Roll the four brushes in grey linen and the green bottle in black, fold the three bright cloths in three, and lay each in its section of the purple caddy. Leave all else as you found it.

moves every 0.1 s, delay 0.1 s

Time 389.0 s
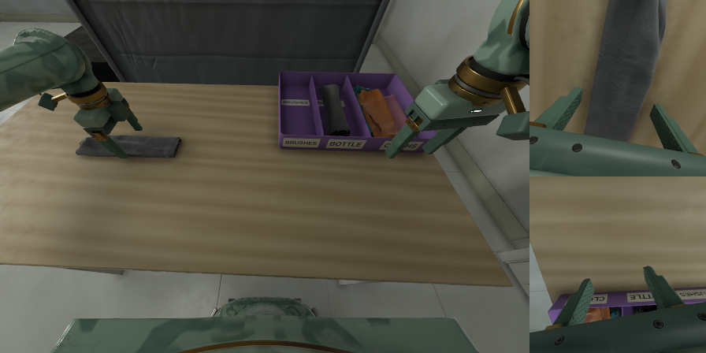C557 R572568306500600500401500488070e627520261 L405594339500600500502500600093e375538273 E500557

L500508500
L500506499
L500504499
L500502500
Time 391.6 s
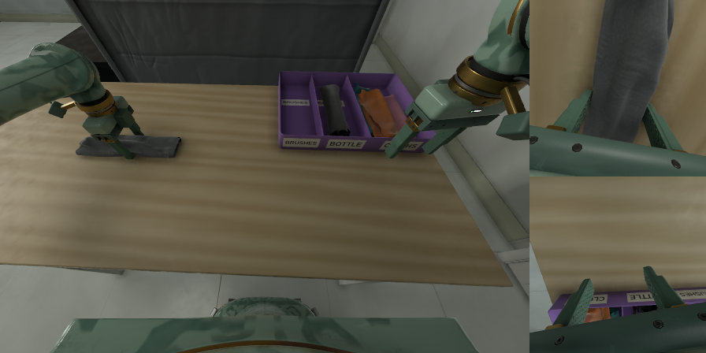C557 R572568306500600500401500488070e627520261 L405598339500600500502500600069e376539273 E500557

hold
L500500500500500500497
L500500500
L500499499500500500497
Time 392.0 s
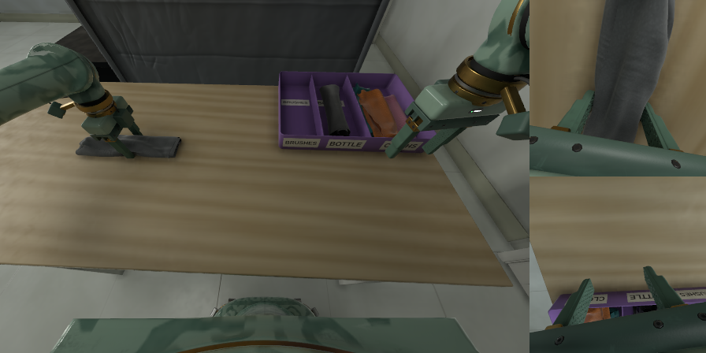C557 R572568306500600500401500488070e627520261 L405598339500600500502500600063e375540273 E500557

L500499499
hold
hold
hold
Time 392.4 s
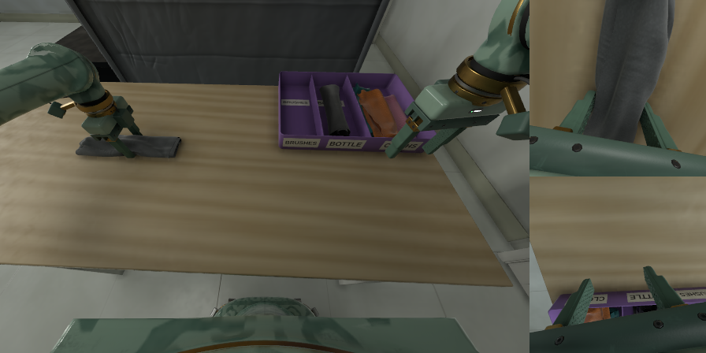C557 R572568306500600500401500488070e627520261 L405598339500600500502500600060e375540273 E500557

hold
hold
hold
hold
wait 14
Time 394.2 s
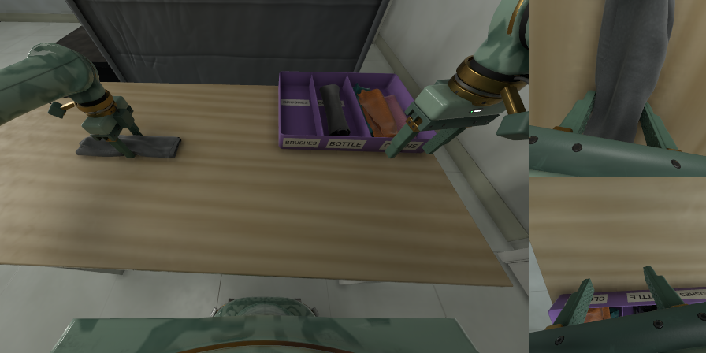C557 R572568306500600500401500488070e627520261 L405598339500600500502500600060e375540272 E500557

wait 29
L500499500500500500497
hold
L500500499500500500497
L500500499
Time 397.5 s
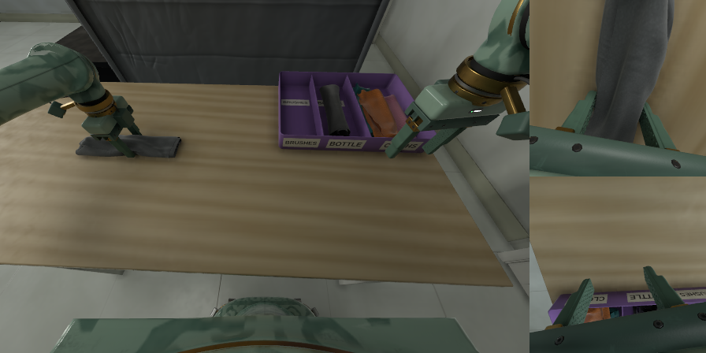C557 R572568306500600500401500488070e627520261 L405598339500600500502500600055e375540273 E500557

L500499499500500500497
L500499500
L500499500500500500497
hold
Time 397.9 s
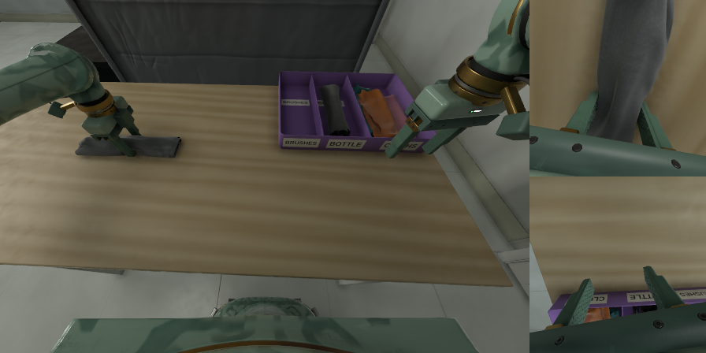C557 R572568306500600500401500488070e627520261 L405598339500600500502500600049e376540273 E500557

L500500499500500500497
hold
L500499500500500500497
L500499500
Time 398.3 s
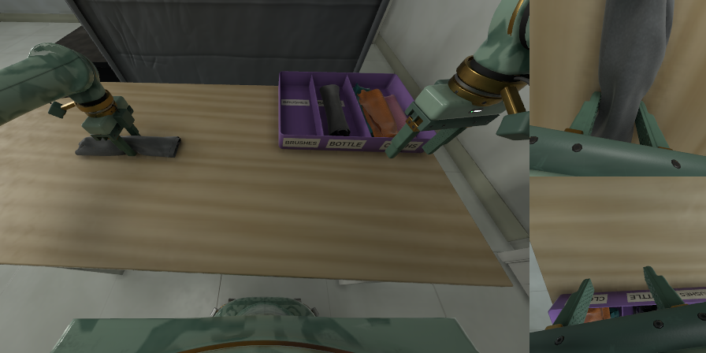C557 R572568306500600500401500488070e627520261 L405598339500600500502500600043e376540273 E500557

L500500499500500500497
L500500499
L500499500500500500497
L500499500
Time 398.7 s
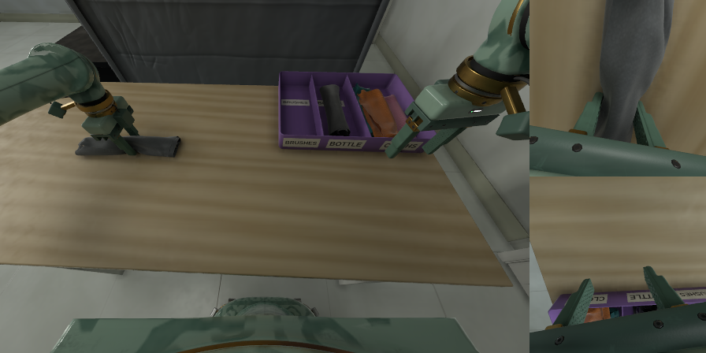C557 R572568306500600500401500488070e627520261 L405598339500600500502500600038e376540273 E500557

L500500499500500500497
hold
hold
L500499500
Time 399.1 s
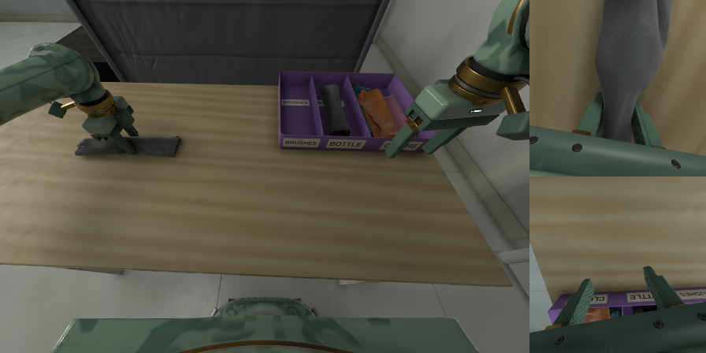C557 R572568306500600500401500488070e627520261 L405598339500600500502500600036e376540273 E500557

hold
hold
hold
hold
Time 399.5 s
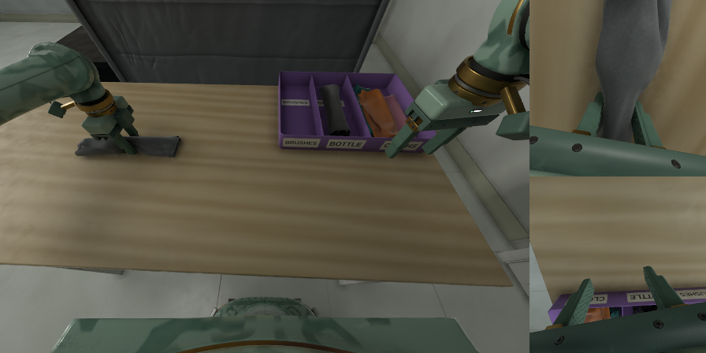C557 R572568306500600500401500488070e627520261 L405598339500600500502500600036e376540273 E500557

hold
L500500499500500500497
hold
hold
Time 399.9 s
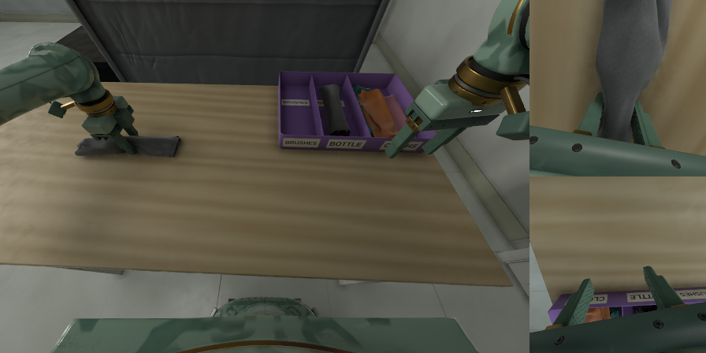C557 R572568306500600500401500488070e627520261 L405598339500600500502500600035e376540273 E500557

hold
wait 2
L500499500
L500498500
L500496500500500500497
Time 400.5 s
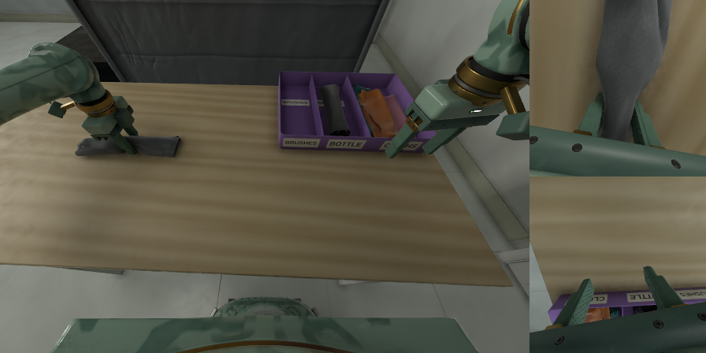C557 R572568306500600500401500488070e627520261 L405598339500600500502500600034e376540273 E500557

L500495499
L500494499501500500497
L500493500
L500491500500500500497
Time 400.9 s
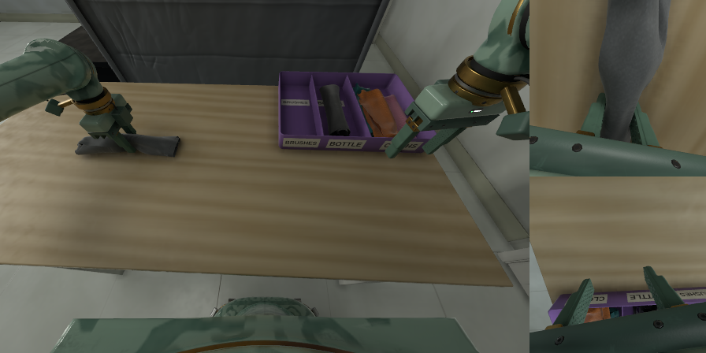C557 R572568306500600500401500488070e627520261 L405596339500600500502500600030e375539272 E500557

L500490500
L500488499
L500488499500500500497
L500492499
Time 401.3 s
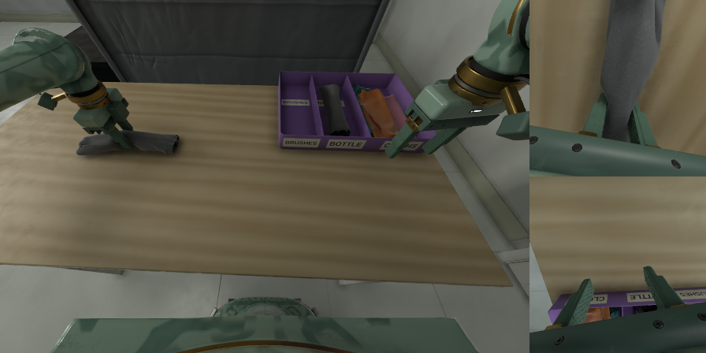C557 R572568306500600500401500488070e627520261 L405592339500600500502500600027e375537273 E500557

L500497499500500500497
L500499500
L500499500500500500497
hold
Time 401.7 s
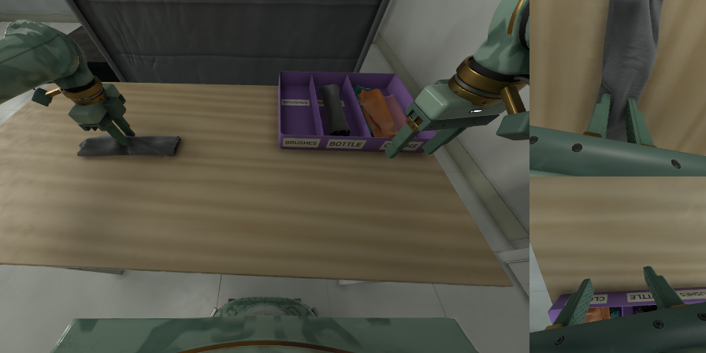C557 R572568306500600500401500488070e627520261 L405590339500600500502500600021e375536273 E500557

L500500499500500500497
hold
L500499500500500500497
L500499500
